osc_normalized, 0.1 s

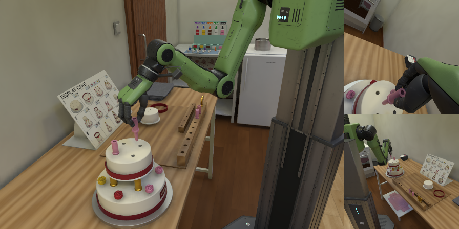R 555 -189 314, 2 -17 -99, 99 14 0, 11, tips 15 31 124, 24 58 125, 6 55 125, -11 43 56. Base. Camera 836 466 676, -49 -75 -44, -83 55 -3

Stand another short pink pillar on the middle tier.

[0.027, 0.017, -0.052, 0.000, 0.000, 0.016, 1.00, 0.000, 0.008, -0.001, 0.000, 0.000, 0.000, 0.000, 0.000, 0.000, 0.000, 0.000, 0.000, 0.000, 0.000, 0.000]
